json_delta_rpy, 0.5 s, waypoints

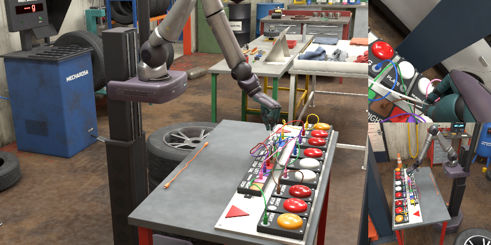R 557 -45 185, 4 -18 -98, 100 -3 5, 0, tips 14 41 124, 17 49 125, 6 45 63, -11 43 56, -22 42 51. Base. Camera 877 -1640 764, -37 87 -33, 92 38 -2

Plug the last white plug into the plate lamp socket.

{"arm": {"position": {"x": 0.0, "y": 1.7, "z": -0.3}, "grip": 0.01, "thumb": {"thumb_x": 2.0, "thumb_y": 14.0, "thumb_z": -5.0}, "index": {"index_x": 2.0, "index_y": -14.0, "index_z": -6.0}, "middle": {"middle_x": 0.0, "middle_y": 0.0, "middle_z": 0.3}, "ring": {"ring_x": 0.3, "ring_y": -0.1, "ring_z": 0.0}, "little": {"little_x": 0.4, "little_y": 0.0, "little_z": -0.1}}, "base": {"forward": -0.1, "left": 0.2, "turn_left": 0.0}}
